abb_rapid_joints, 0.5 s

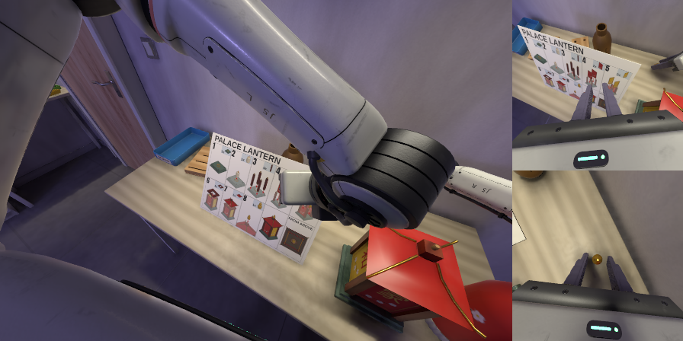R joints 80 32 -105 52 -74 52 -30, 649 -253 37, 24 24 -94, 71 -71 0, 45. L joints 129 0 -109 116 -89 80 130, 407 5 275, 55 18 -82, 32 -95 0, 24. Torso joints 395. Base. Camera 147 26 586, 67 22 -71, 31 -95 0
T_ROB_R: MoveAbsJ [79.9,32.3,-104.6,52.2,-74.0,51.6,-30.3], vmax, fine, tool0;
T_ROB_R: g_MoveTo 45.3;
T_ROB_L: MoveAbsJ [128.8,-0.2,-109.1,115.7,-89.3,80.3,130.1], vmax, fine, tool0;
T_ROB_L: g_MoveTo 24.1;
Set_torso [394.7];
Set_base [0.0,0.0,0.0];

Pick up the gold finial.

T_ROB_R: MoveAbsJ [79.6,32.1,-104.6,51.8,-74.0,51.3,-30.5], vmax, fine, tool0;
T_ROB_R: g_MoveTo 5.3;
Set_base [-0.1,0.0,0.0];
